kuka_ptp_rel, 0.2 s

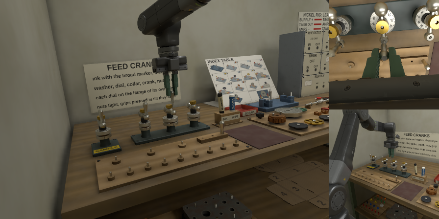R joints -20 49 52 0 79 18, 681 153 1024, -1 0 -100, 2 -100 0, 15. Torso joints 466. Camera 19 415 1129, 92 -32 -22, -35 -93 -8

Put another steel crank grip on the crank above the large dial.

PTP_REL {A1 -0.15, A2 -0.03, A3 0.76, A4 -0.40, A5 -1.01, A6 0.25}
GRIP(8.9)
